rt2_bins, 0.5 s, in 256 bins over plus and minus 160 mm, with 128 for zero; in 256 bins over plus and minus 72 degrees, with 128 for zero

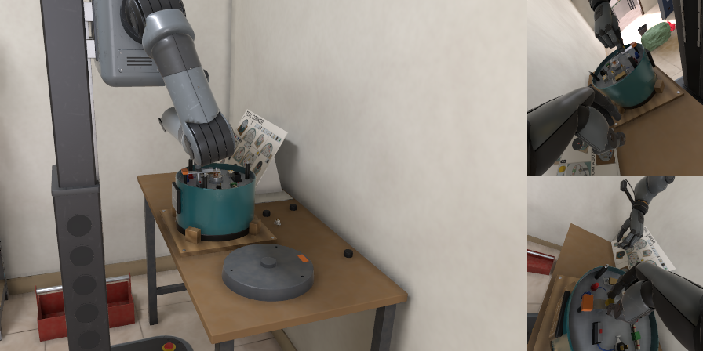R 242 69 223, 2 2 -100, 50 87 3, 1, tips 17 34 124, 25 58 125, 6 45 64, -14 43 57. L 331 330 203, 0 0 -100, -17 99 0, 22, tips 17 -28 123, 25 -66 124, 6 -66 124, -13 -41 67. Base. Camera -116 -1300 682, 36 87 -33, 93 -37 5

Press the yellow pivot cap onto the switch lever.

0 128 128 125 128 128 128 255 128 128 128 128 128 128 128 128 128 128 128 128 128 128 128 128 128 128 196 128 128 128 128 128 128 128 128 128 128 128 128 128 128 128
